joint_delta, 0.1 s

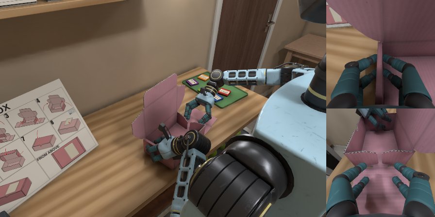R joints 51 54 -70 81 127 -69 -3, 460 -163 38, -15 80 -58, 98 18 -1, 58, tips 18 -37 131, 19 37 132, -19 35 132, -19 -35 131. L joints 3 16 -50 122 -34 -89 146, 441 95 39, 75 20 -63, 19 -98 -8, 3, tips 19 9 129, 19 -10 130, -19 -8 128, -19 11 128. Torso joints 753. Base. Camera 7 426 659, 59 -52 -61, -66 -75 1

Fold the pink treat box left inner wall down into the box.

R537535488487493467664450t500517497i500478494m500476493r500524493 L500501490488481506510497t500481490i500534475m500527482r500474483 B500500500
